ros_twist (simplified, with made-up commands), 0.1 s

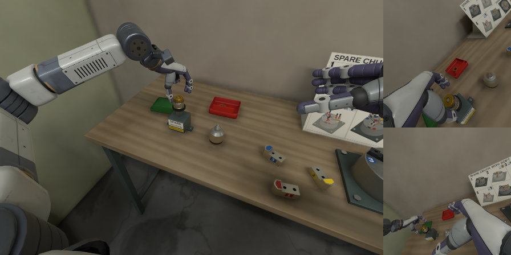R 421 -43 1183, 21 89 -42, 98 -22 1, 96, tips 15 -12 123, 21 106 124, 4 106 125, -13 107 122, -28 104 102. L 580 288 1005, 3 -9 -100, -95 32 -6, 63, tips 15 -8 125, 24 -86 126, 7 -86 125, -10 -40 66, -21 -39 60. Camera 126 34 1319, 67 31 -68, 42 -91 0

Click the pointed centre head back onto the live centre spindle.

right_twist: {linear: {x: 0.000, y: 0.000, z: 0.000}, angular: {x: 0.00, y: 0.00, z: 0.00}}
right_gripper: {position: 0.096}
right_thumb: {thumb_x: 0.000, thumb_y: 0.000, thumb_z: 0.000}
right_index: {index_x: 0.000, index_y: 0.000, index_z: 0.000}
right_middle: {middle_x: 0.000, middle_y: 0.000, middle_z: 0.000}
right_ring: {ring_x: 0.000, ring_y: 0.000, ring_z: 0.000}
right_little: {little_x: 0.000, little_y: 0.000, little_z: 0.000}
left_twist: {linear: {x: -0.080, y: -0.103, z: -0.019}, angular: {x: -0.68, y: -0.13, z: 0.82}}
left_gripper: {position: 0.080}
left_thumb: {thumb_x: 0.000, thumb_y: 0.000, thumb_z: 0.000}
left_index: {index_x: 0.000, index_y: 0.000, index_z: 0.000}
left_middle: {middle_x: 0.000, middle_y: 0.000, middle_z: 0.000}
left_ring: {ring_x: 0.000, ring_y: 0.000, ring_z: 0.000}
left_little: {little_x: 0.000, little_y: 0.000, little_z: 0.000}
